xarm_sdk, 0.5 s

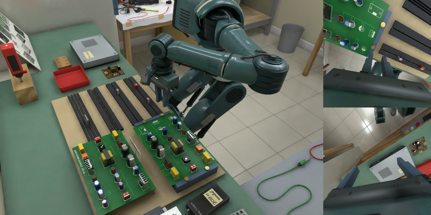R 401 -229 208, 0 0 -100, 0 100 0, 110. L 265 362 91, -1 0 -100, 54 -84 -1, 25. Base. Camera 371 1035 656, -12 -74 -66, -99 15 0
right.set_servo_cartesian([400.6, -229.0, 207.8, 180.0, 0.0, 180.0])
right.set_gripper_position(850)
left.set_servo_cartesian([265.1, 362.1, 91.4, -179.5, 0.3, 32.8])
left.set_gripper_position(190)
base.move(0.0, 0.0, 0.0)

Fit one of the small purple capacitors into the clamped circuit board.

right.set_servo_cartesian([400.6, -229.0, 207.9, 180.0, 0.0, 180.0])
left.set_servo_cartesian([282.9, 326.3, 91.3, -179.9, 0.2, -10.8])
